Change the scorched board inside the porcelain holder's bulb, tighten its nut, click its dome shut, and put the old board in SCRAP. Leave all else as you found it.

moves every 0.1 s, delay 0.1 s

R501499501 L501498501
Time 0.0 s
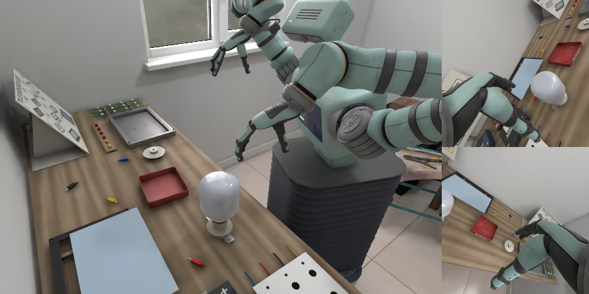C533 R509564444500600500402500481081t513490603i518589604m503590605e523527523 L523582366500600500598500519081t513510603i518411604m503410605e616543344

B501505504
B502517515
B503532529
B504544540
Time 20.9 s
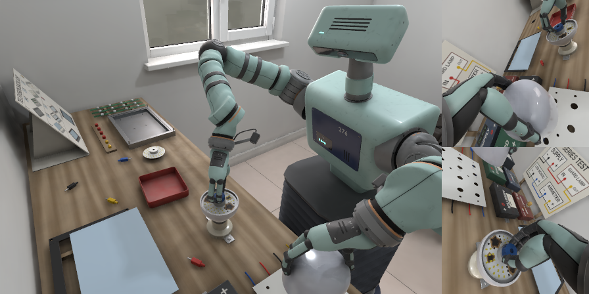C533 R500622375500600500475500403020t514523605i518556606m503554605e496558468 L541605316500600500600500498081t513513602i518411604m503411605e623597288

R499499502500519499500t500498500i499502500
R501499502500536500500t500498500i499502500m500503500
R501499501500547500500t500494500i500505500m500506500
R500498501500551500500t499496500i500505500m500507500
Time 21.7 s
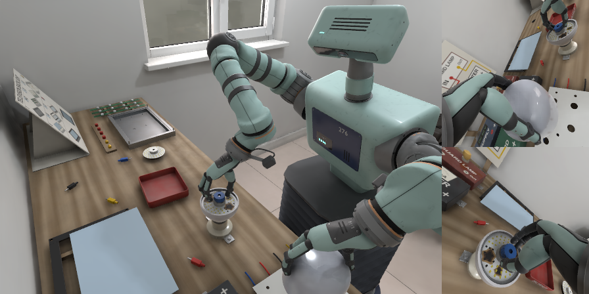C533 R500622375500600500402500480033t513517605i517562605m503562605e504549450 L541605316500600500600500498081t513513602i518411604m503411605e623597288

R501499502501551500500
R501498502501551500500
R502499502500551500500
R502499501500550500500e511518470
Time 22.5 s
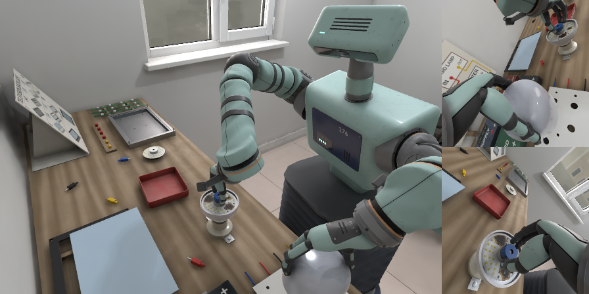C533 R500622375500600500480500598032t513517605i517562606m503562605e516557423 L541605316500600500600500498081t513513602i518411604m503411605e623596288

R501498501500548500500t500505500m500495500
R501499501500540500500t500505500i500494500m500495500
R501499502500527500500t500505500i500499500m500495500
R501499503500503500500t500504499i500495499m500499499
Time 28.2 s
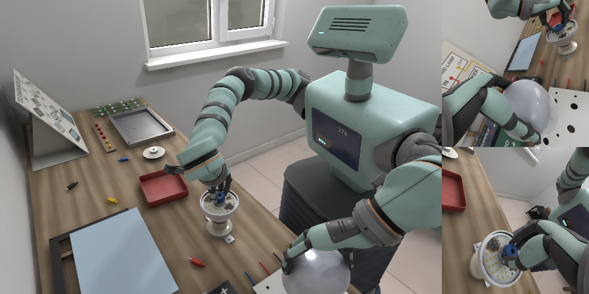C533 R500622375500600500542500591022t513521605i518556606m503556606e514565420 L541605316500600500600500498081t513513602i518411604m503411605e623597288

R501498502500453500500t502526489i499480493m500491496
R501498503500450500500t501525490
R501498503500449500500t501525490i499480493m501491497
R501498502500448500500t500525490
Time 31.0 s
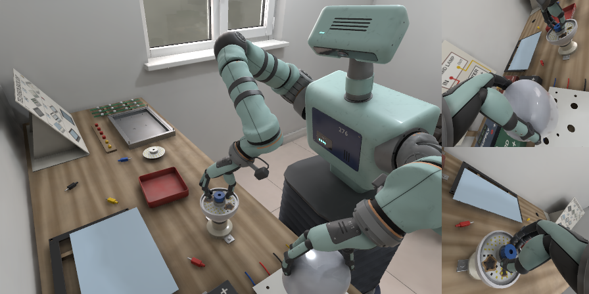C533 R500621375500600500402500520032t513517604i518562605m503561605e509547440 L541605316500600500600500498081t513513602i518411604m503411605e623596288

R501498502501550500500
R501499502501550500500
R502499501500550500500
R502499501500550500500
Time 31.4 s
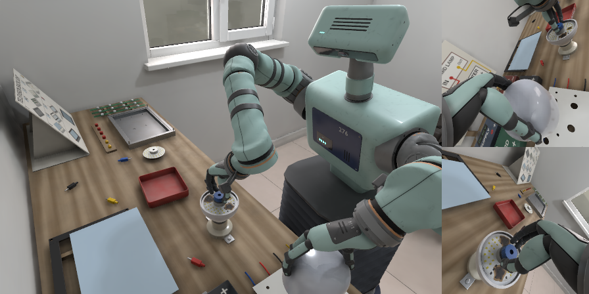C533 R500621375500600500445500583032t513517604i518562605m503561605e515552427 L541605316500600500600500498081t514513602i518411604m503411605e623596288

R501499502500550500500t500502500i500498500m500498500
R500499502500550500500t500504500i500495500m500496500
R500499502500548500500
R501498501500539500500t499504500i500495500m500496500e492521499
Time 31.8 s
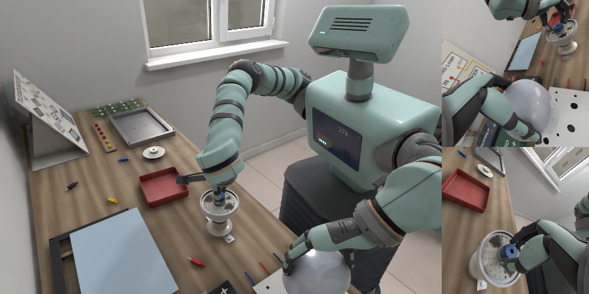C533 R500621375500600500519500598027t513519604i518559605m503559605e517560420 L541605316500600500600500498081t514513602i518411604m503411605e623596288

R501499502500529500500t499503500i500495500m500496500
R501499503500516500500t500503500i499500500m500496500
Rt500499500i499499500m500501500 Lt497480503m502514501
Rt501509498i499493498m500498499
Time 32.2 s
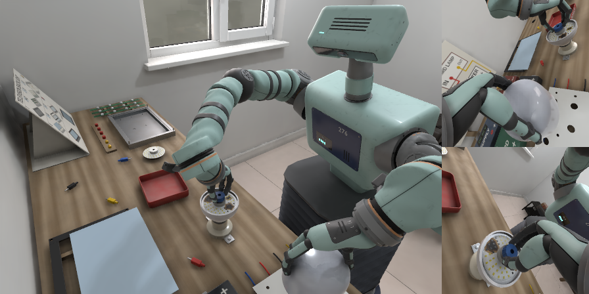C533 R500621375500600501554499584023t512521604i518557606m503556605e513566421 L541605316500600500600500498081t514513602i518411604m503411605e623596288

Rt502519494i500486496m500495498
Rt502522493i500484495m500493498
Rt502517495i499487496m501495498
Ri499487496m501494498
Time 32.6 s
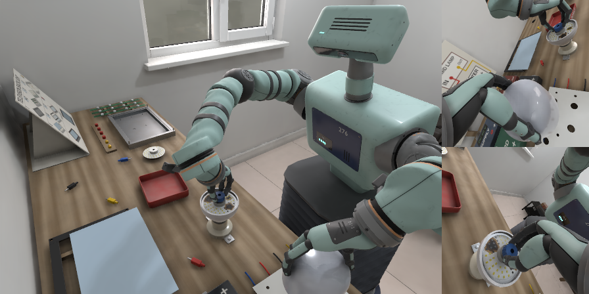C533 R500621375500600501553499585019t513523604i519555605m503555605e513566421 L541605316500600500600500498081t513513602i518411604m503411605e623597288

Rt501517495
R502499502
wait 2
R502498503499488500500
R502498503499475500500
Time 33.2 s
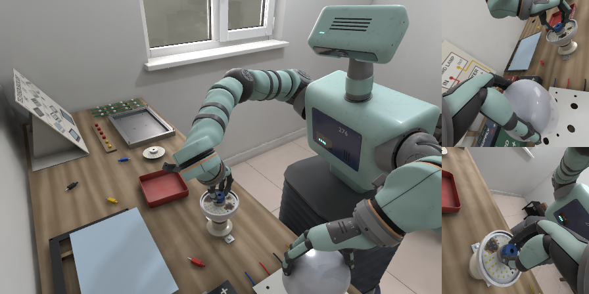C533 R500621375501600500551499586019t513523604i519555605m504555605e513566421 L541605316500600500600500498081t513513602i518411604m503411605e623596288

R502498502500463501500
R501498502500454501500t502521493i498486495
R501499503500450500500t502524491i498484494m500494498
R501499503500449500500t502526490i499483494m500493498
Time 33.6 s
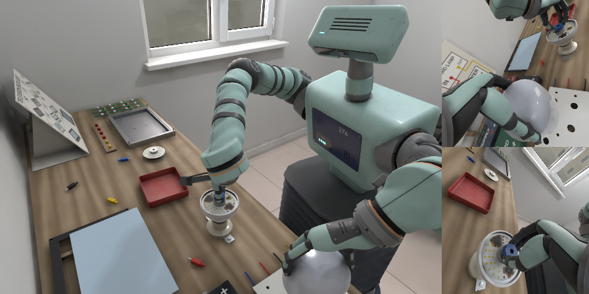C533 R500621375500600500493500600019t513523604i518555605m504554605e516559420 L541605315500600500600500498081t513513602i518411604m503411605e623596288

R501498502500449500500
R501498502500450500500e492486519
R501498503500450500500
R500498503500449500500
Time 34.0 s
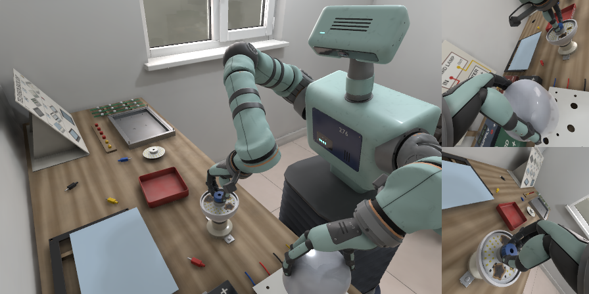C533 R500621375500600500425500566018t514523604i520554605m503554605e515551427 L541605316500600500600500498081t513513602i518411604m503411605e623596288

R500498502500449500500
R500498502500449500500
R500498502499449499500e478504540 Lt497480503i499528503
R500498502499450499500
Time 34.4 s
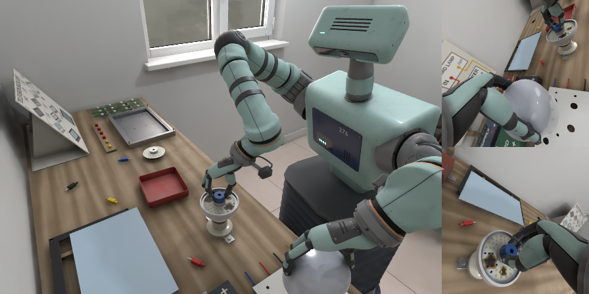C533 R501621375500600501400500494018t513523604i520555605m503554605e509546441 L541605316500600500600500498081t513513602i518411604m503411605e623596288

R500498502500450500500
R500498502500449500500
R500498502500449499500
R500498502499451499500t501519494i498487496m500495498
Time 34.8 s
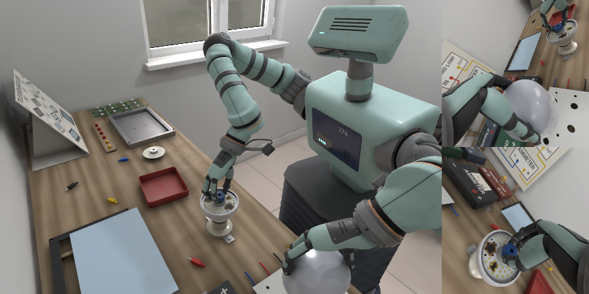C533 R501621375500600501433501426018t513524604i520555605m503554605e501551459 L541605316500600500600500498081t512513602i519411604m504411605e623597288

R499498502499459500500t501506498i499495498m500498499
R499498502499472500500t500499500i500501500m501500500
R500499501499495499500t500498500i500501500m500501500
R500499501499518499500t499498500i500501500m500502500
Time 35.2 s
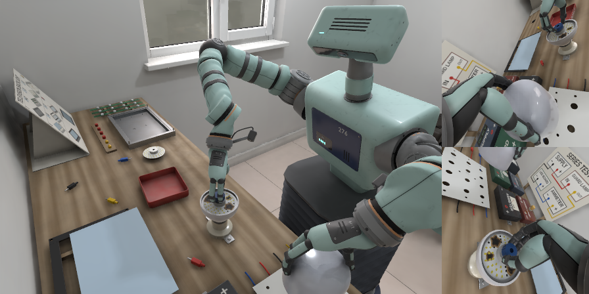C533 R500621375500600500478500402021t514522604i520557606m503555605e497557469 L541605316500600500600500498081t512513602i519411604m504411605e623597288

R501498502500536500500t499498500i500502500m500503500
R501498502500546500500t500495500i500505500m500506500
R501498501500549500500t500496500i499505499
R500499501500551500500i498503499
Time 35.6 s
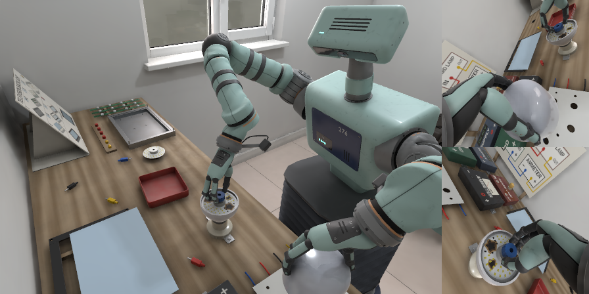C533 R500621376501600500429501430029t513519604i520560606m503560605e499552463 L541605316500600500600500498081t512513602i519411604m504411605e623597288

R500499501500551501500i498501500 Lt499481503i497528503
R501499501501550501500
R501498502501550500500
R501498502500550500500i500499500
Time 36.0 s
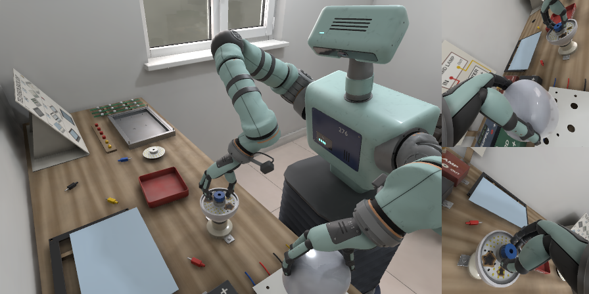C533 R500621375500600500400500499032t513517604i518562605m503562605e507547445 L541605316500600500600500498081t512513602i518411604m504411605e623597288

R501499502500550501500
R502499501501550500500
R501499501500550500500
R501499501500549500500
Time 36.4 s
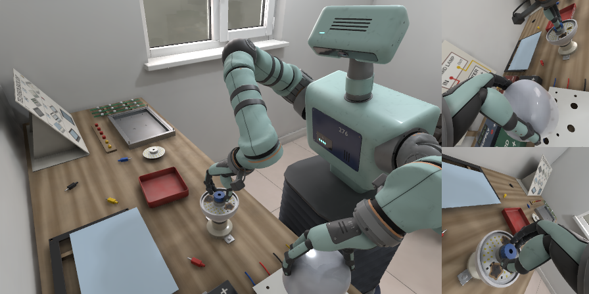C533 R500621375500600500428500570032t513517604i518562605m503562605e514549430 L541605316500600500600500498081t512513602i518411604m503411605e623596288

R501499502500549500500
R501498502500549500500t500502500i500497500m500497500
R501499502500549500500t500504500i500495500m500495500
R501499501500548500500i500495500m500495500
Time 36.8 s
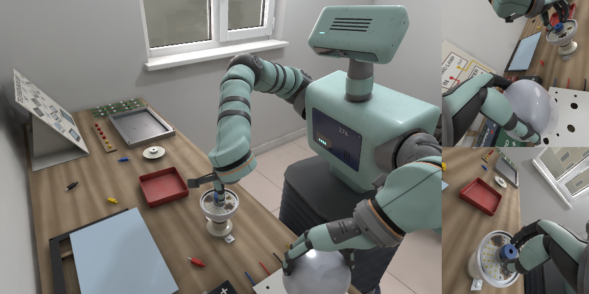C533 R501621375500600500498500600030t513518604i518560605m503561605e517557421 L541605316500600500600500498081t512513602i518411604m503411605e623596288

R501499501500540500500t500504500i500495500m500495500
R500499502500527500500t500503500i500497500m500495500e491517503
R501499503500503500500t500503500i500499500 Lt500481503
R501499503499481500500t500504499i500495499m500499499
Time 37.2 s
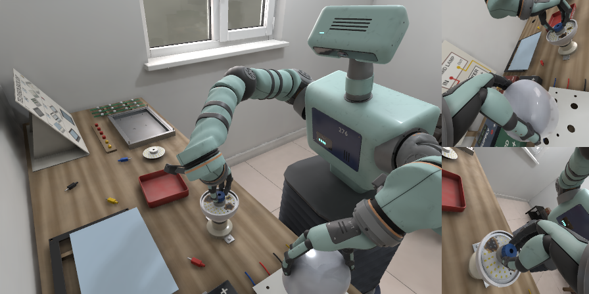C533 R500621375500600500546500589022t513521604i518557606m503555606e514564420 L541605316500600500600500498081t512513602i518411604m503411605e623596288

R501499502499464500500t501514496i499489497m501496498
R501499502500454500500t502522493i499484495m501494497
R501498502500450500500t502523492i499484494m501493497
R501498502500449500500t501524491i499483493m500493497
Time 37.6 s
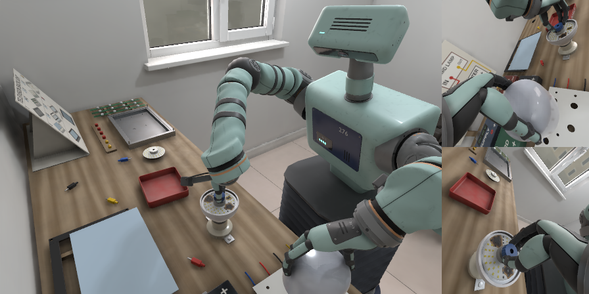C533 R500621375500600500491500600019t514523604i518555605m504554605e517559421 L541605315500600500600500498081t514513602i518411604m503411605e623596288

R501498503500450501500
R501498502500451500500t501524491
R501498502500450500500i499484494
R500498503500450500500e484492529
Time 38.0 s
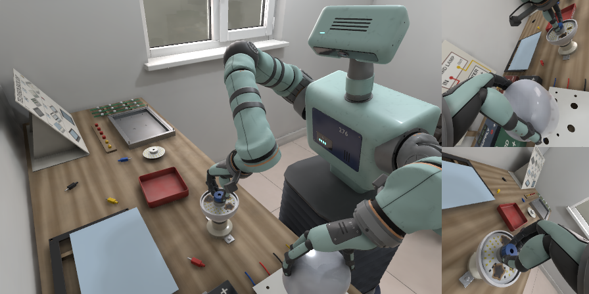C533 R500621375500600500424500565018t514523604i518555605m503553604e515550428 L541605315500600500600500498081t514513602i518411604m503411605e623596288

R500498502500450500500
R500498502500450500500
R500498502499450499500
R500498502500450499500
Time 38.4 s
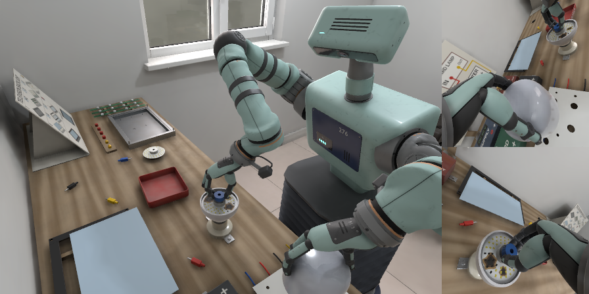C533 R500621375500600501400500493018t515523604i517555605m503553604e509547441 L541605316500600500600500498081t514513602i518411604m503411605e623597288

R500498502500450500500t499524491
R500498502499450500500
R500498502499450499500
R500498502500452499500t499518494i500487496m501495498
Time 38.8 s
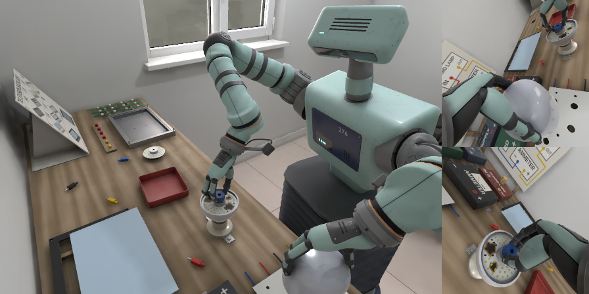C533 R501621375500600501434500425018t514524604i517555605m503554605e501550459 L541605316500600500600500498081t514513602i518411604m503411606e623597288

R499498502499460500500t500506499i500495499m500498500
R499498502499470500500t501499500i499500500m500499500 Lt498480503i499528503m502514501
R499498502499484500500t501499500i499501500m500501500
R500498501499495499500t500498500i500501500m500502500
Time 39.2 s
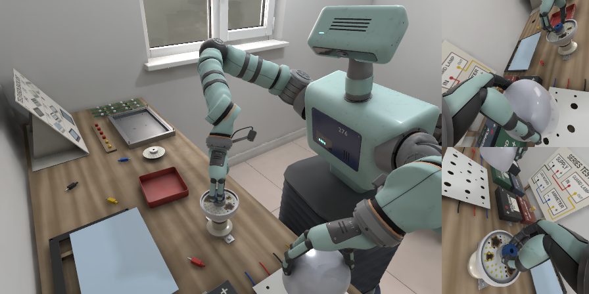C533 R500621375499600500482500402021t515522604i517557606m503555605e497557469 L541605316500600500600500498081t513513602i518411604m504411605e623597288

Rt499498500i500502500
R500499502500500500500t499496500i500504500m500505500
R500499502t499496500m500505500
Rt499497500
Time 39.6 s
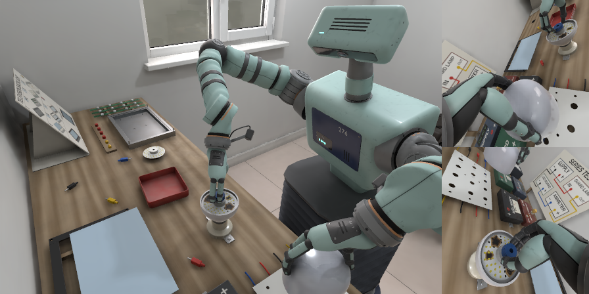C533 R500621375500600500484500401028t514519604i517560606m503558605e496558470 L541605316500600500600500498081t513513602i519411604m504411605e623597288

Rm501502500
R501499501500508500500i501500500
R501499502500519500500t499500500
R501498502500531500500
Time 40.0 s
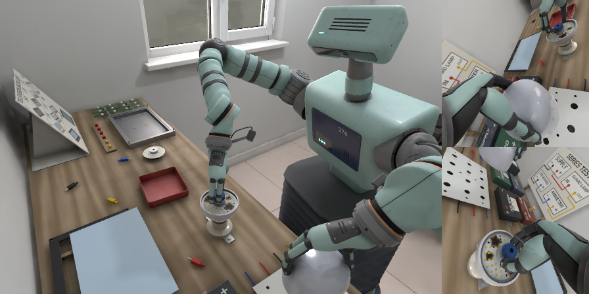C533 R500621375500600500475500403032t513517604i518562606m504561605e497557469 L541605316500600500600500498081t513513602i519411604m504411605e623597288

R501499501500543500500
R501498501500549500500
R501498501500550500500
R501498501500551501500
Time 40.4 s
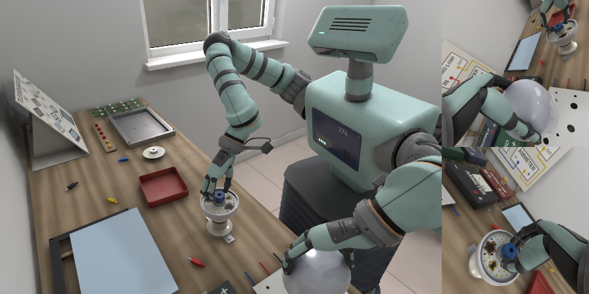C533 R500621376501600500421501439032t513517604i518561606m504561605e501550460 L541605316500600500600500498081t513513602i519411604m504411605e623597288

R501499501501551501500
R501499501501551500500
R501499502500551500500
R501498502500550500500
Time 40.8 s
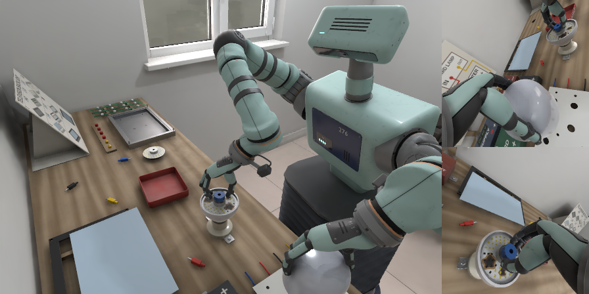C533 R500621375500600500401501512032t513517604i518561606m504561605e509546442 L541605316500600500600500498081t513513602i519411604m504411605e623597288

R502498502501550500500
R502499502501550500500
R501499501500550500500
R501499501500549500500
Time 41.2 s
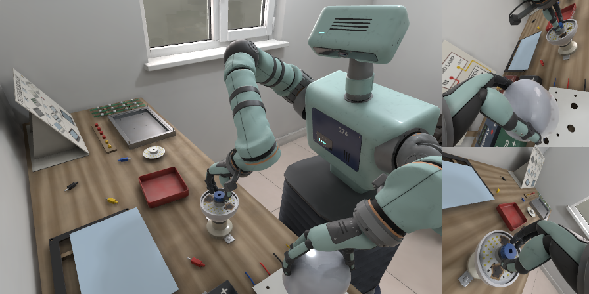C533 R500621376500600500438500579032t513517604i518561606m504561605e516550428 L541605316500600500600500498081t513513602i519411604m504411605e623596288

R501499502500549500500i500498500
R501499502500549500500t500505500i500494500m500495500
R501499501500549500500i500494500
R501499501500544500500i500493499m500495500
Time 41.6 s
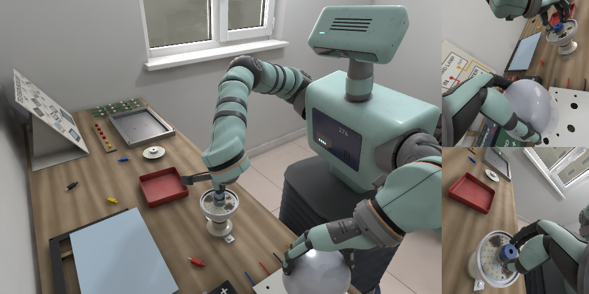C533 R501621375500600500510500599027t513519604i518558606m504559605e517558420 L541605316500600500600500498081t513513602i519411604m504411605e623596288

R500499502500534500500t500499500i500498499m500495500
R501499503500513500500t501504499i499494498m500499499
R502499502500489500500t502514496i499489497m500497498
R502498502500470500500t502519495i499487497m500496498e507493497
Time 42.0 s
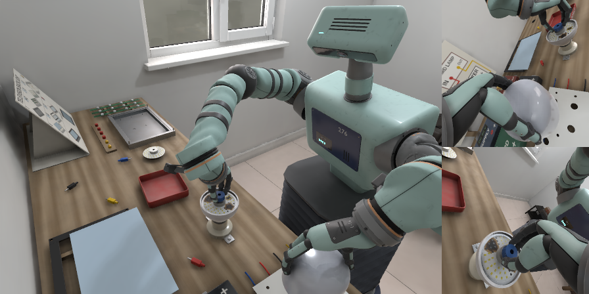C533 R500621375500600500544500590022t513520604i518555605m504555605e515563420 L540605316500600500600500498081t513513602i519411604m504411605e623596288

R501498502500457500500t501519494i499487496
R501498502500451500500t500521493i499485495m500496499
R501498503500449500500t500523492i499483494m500495498
R501498503500448500500t500524491i499483493
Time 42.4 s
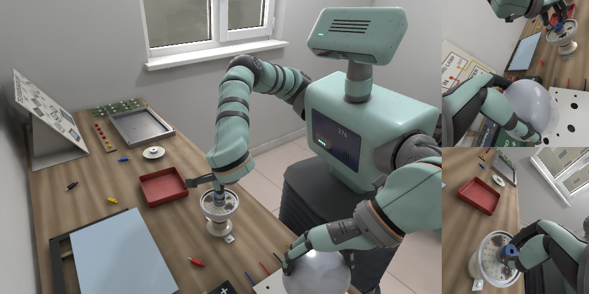C533 R500621375500600500482500598019t514522604i518555605m503554604e517557421 L541605315500600500600500498081t513513602i519411604m504411605e623597288

R501498502499448500500
R501498502499449500500
R501498503500449500500e486489527
R501498503500448500500
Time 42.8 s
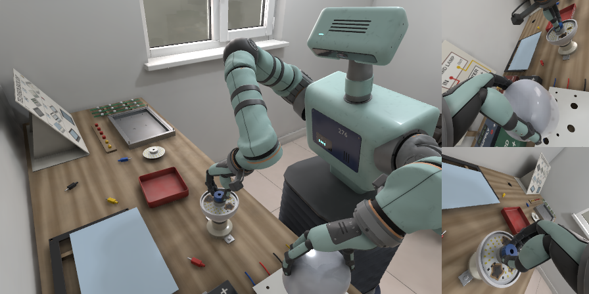C533 R500621375500600500418500557019t514523604i517555605m503553604e515549429 L541605315500600500600500498081t513513602i519411604m504411605e623597288

R501498502500449500500
R501498503500449500500
R501498503500448500500
R501498503500448500500t498523491
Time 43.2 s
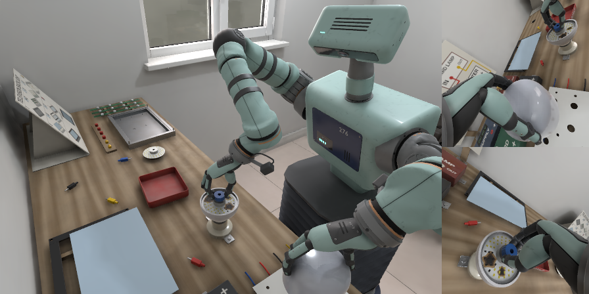C533 R500621375500600500401500483019t515523604i517555605m503554604e508546444 L541605315500600500600500498081t513513602i519411604m504411605e623596288

R500498503500449500500
R500498503500449500500
R500498502500449500500t498522492i500483494
R500498502499455500500t499510497i500491498m500497499
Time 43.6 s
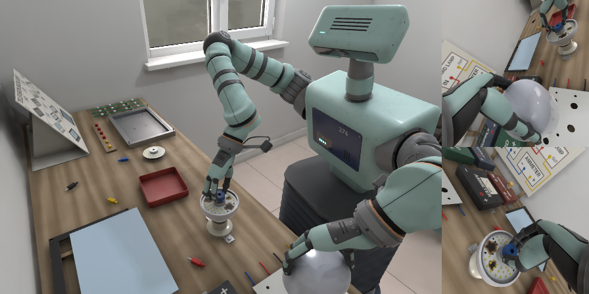C533 R501621375500600501442501419019t514524604i517556605m503554604e500550461 L541605316500600500600500498081t513513602i519411604m504411605e623597288

R499498502499464500500t501500500i499500500m500499500
R499498502499484500500t501499500i499501500m500501500
R501498502499509500500t500498500i499501500
R502498502500529500500t499498500i500501500m500502500
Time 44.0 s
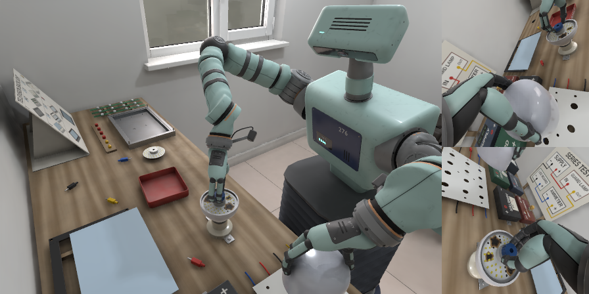C533 R500621375500600500474500403022t515522604i517558606m503555604e497555469 L541605316500600500600500498081t513513602i519411604m504411605e623597288

R502498501500542500500t500497500i500502500m500503500
R501498501500549500500t500496500i500503499m500504500
R500498501500551500500t500497500m500503500
R500498501500551501500i500501500
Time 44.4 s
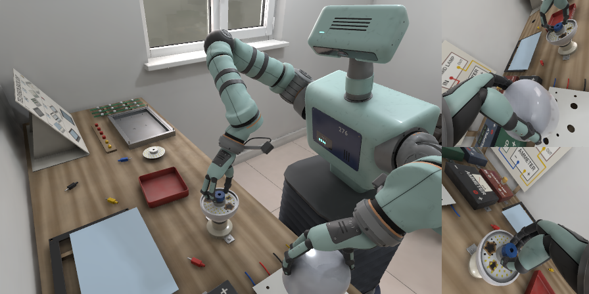C533 R500621376501600500421501439029t514519604i517560605m503559604e501549460 L541605316500600500600500498081t513513602i519411604m504411605e623597288

R501499501500550501500t499499500
R501499501501550501500m500501500
R501498501501550500500
R502498502500551500500m501501501
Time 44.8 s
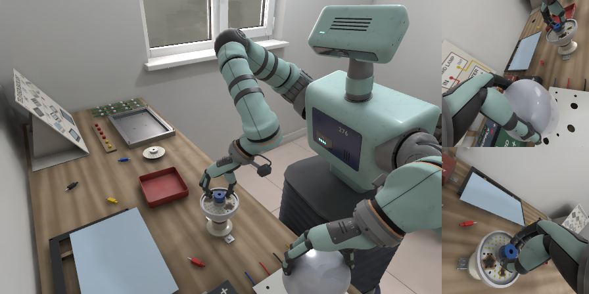C533 R500621375500600500401500512031t514517604i517561605m503560605e509545442 L541605316500600500600500498081t513513602i519411604m504411605e623597288

R501499502500551501500t499500501i500501500
R501499501501550500500
R501499501500549500500
R501499502500549500500
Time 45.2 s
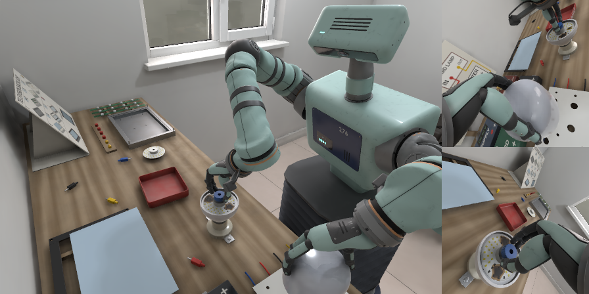C533 R500621375500600500438500579032t513517605i517562605m504561605e516549427 L541605316500600500600500498081t513513602i519411604m504411605e623596288

R501499502500549500500t500501500i500499500m500499500e502524482
R501498502500549500500t500506500i500494500m500495500
R501499502500549500500m500495500
R501499502500543500500t500506500i500494500m500494500
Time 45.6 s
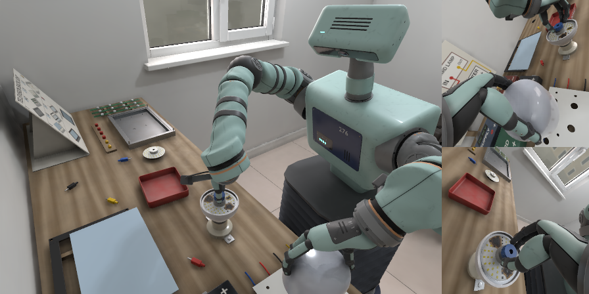C533 R500621375500600500510500599027t513520605i517559606m504559606e517558420 L541605316500600500600500498081t513513602i519411604m504411605e623596288

R500499503500534500500t500502500i500499500m500499500
R500499503500522500500t501512497i500493498m500497499
Rt503521493i500487496m500495498
Rt504526490i500484494m500492496
